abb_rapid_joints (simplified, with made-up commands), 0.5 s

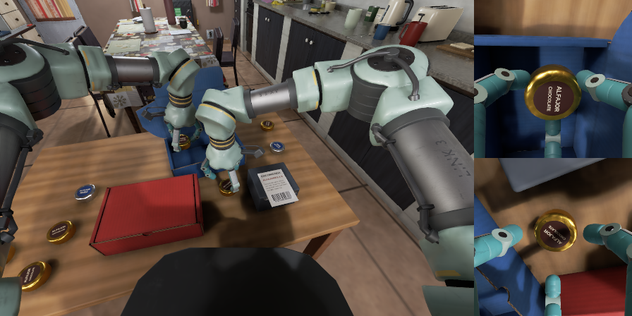R joints 104 6 -108 96 -110 88 97, 475 30 69, 10 -4 -99, -82 57 -10, 69, tips 0 -42 146, 37 21 147, -37 21 147. L joints 108 22 -115 78 -111 99 77, 596 183 106, 7 20 -98, 57 80 20, 52, tips 0 34 146, 29 -17 146, -30 -17 146. Torso joints 260. Base. Head 0 45. Camera 108 1 517, 70 0 -71, 0 -100 0
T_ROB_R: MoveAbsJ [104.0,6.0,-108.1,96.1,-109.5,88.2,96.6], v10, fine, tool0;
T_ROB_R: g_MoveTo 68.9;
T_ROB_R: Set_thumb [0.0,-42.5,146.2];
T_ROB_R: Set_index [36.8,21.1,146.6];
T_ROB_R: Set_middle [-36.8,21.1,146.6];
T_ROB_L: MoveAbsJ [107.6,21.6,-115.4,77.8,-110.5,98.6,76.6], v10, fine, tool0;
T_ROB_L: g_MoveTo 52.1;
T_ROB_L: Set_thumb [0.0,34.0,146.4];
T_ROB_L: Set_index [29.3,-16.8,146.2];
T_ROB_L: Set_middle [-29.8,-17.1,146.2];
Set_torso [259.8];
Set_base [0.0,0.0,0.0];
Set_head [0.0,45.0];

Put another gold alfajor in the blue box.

T_ROB_R: MoveAbsJ [100.8,5.9,-109.8,95.8,-112.0,86.0,98.2], v50, fine, tool0;
T_ROB_R: g_MoveTo 69.5;
T_ROB_R: Set_thumb [0.0,-42.7,146.3];
T_ROB_R: Set_index [37.2,21.2,146.7];
T_ROB_R: Set_middle [-37.2,21.2,146.6];
T_ROB_L: MoveAbsJ [104.0,22.3,-115.7,77.5,-112.1,95.5,78.2], v60, fine, tool0;
T_ROB_L: g_MoveTo 37.4;
T_ROB_L: Set_thumb [0.0,29.2,145.4];
T_ROB_L: Set_index [23.0,-12.9,144.4];
T_ROB_L: Set_middle [-24.1,-14.3,145.1];
